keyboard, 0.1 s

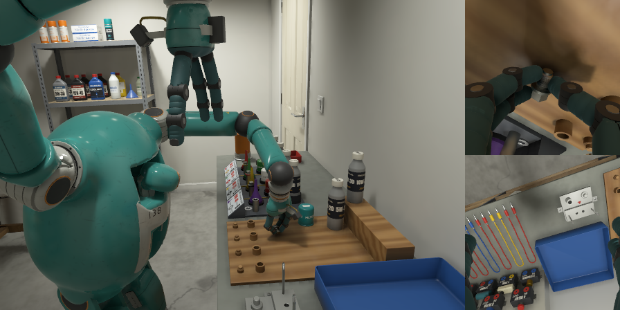R -54 79 432, 0 100 0, 22 0 98, 126, tips 0 -75 146, 12 74 147, -12 74 147. L 125 537 916, 0 94 34, -80 20 -57, 9, tips 0 13 146, 12 -8 146, -12 -17 148. Base. Camera 572, -1 29 96, 100 4 0

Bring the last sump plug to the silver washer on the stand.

L> f1 x9
